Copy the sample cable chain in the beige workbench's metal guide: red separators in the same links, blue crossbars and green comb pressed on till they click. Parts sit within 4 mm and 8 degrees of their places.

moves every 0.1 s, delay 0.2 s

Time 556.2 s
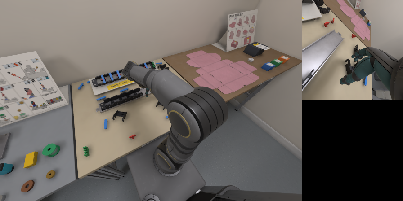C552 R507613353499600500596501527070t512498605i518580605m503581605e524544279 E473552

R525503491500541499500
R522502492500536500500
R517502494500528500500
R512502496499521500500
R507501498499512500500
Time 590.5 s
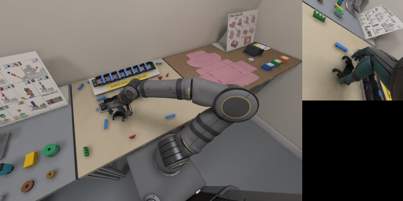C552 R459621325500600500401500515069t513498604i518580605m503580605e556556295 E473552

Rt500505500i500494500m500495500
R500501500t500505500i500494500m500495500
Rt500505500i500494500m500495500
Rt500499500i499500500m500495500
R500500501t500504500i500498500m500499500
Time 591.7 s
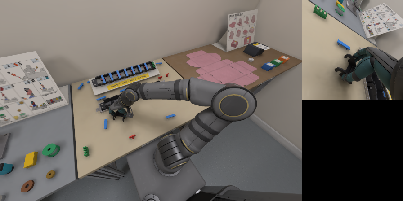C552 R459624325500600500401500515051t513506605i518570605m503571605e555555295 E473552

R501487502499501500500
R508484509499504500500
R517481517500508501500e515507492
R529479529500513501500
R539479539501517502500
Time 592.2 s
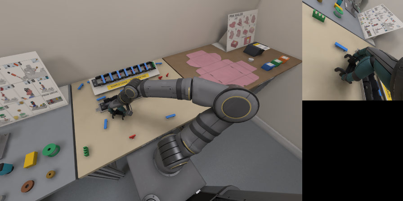C552 R460619326500600500401500516051t513506605i518570605m503571605e556556294 E473552

R547482548501520502500
R552486553501523502500
R555490555501524502500e509504481
R556494556501525502500e505502485
R556498556502525501500e501499489
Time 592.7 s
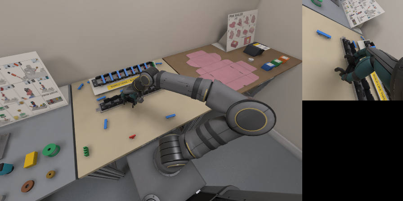C552 R474611342497600501408497540051t513507605i518570605m503571605e563560287 E473552

R556500556502525501500
R556501556502525501500
R555502556503524501500
R550503551503522501500
R544504545503520500500
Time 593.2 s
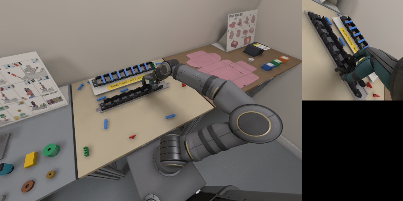C552 R498610366494600504429493570051t513507605i518570605m503571605e564560283 E473552

R535506536502516500500
R526508527502512500500
R515506516
R507503508501504500500
R502501503
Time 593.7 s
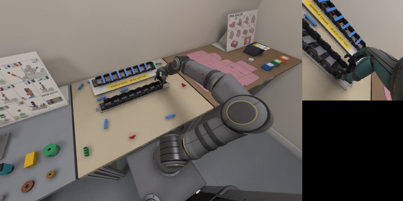C552 R516612385495600508451490587051t513507605i518570605m503571605e560557286 E473552

hold
hold
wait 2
R500502500
R501504499499501500500
R501505499
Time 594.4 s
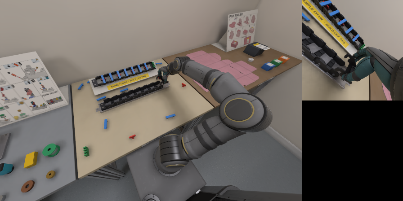C552 R518613387495599509454489588051t513507605i518570605m503571605e559557287 E473552

R500505500
R499504501
R499504502
R498504503497500498500
R498506503495500497500
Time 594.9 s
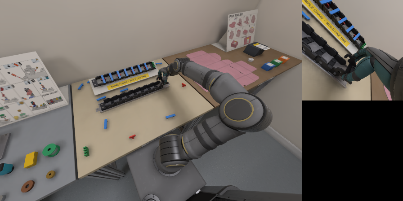C552 R518615386495600509455490589051t513507605i518570605m503571605e559557287 E473552

R499509503493500496500
R499512502493500496500
R499513501
R499512501
R500511501
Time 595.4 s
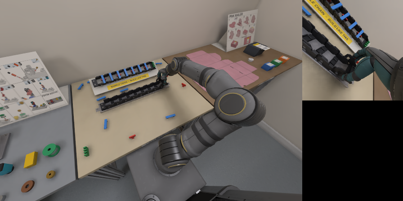C552 R518618387499600501455498589051t513507605i518570605m503571605e556556291 E473552

R500509501
R500506501
R500503500
hold
R500501500
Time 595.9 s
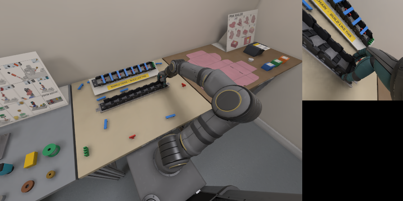C552 R518623387500600500455500589051t513507605i518570605m503571605e556556293 E473552

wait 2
Rt501508500i499494500m500497500
Rt501500500i500499500m500499500
Rt500499500i500501500m500501500
Rt500499500i500502500m500502500
Rt500498500i500502500m500503500
Rt500498500i500503500m500503500
Rt500496500i500506500m500505500
Rt500497500i500505500
hold
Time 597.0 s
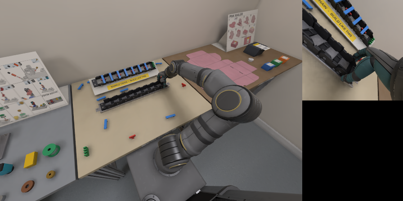C552 R518623387500600500455500589057t513503605i518573605m503574605e556556293 E473552

hold
R500496501
R499491500
R499485500
R500481500
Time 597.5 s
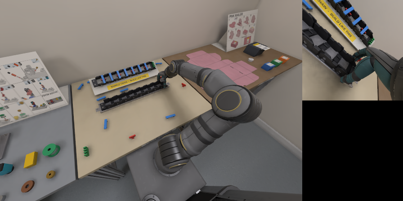C552 R518623387500600500455500589064t513501605i518578605m503577605e556556293 E473552

R500482501
hold
R500495501499500500500
hold
hold
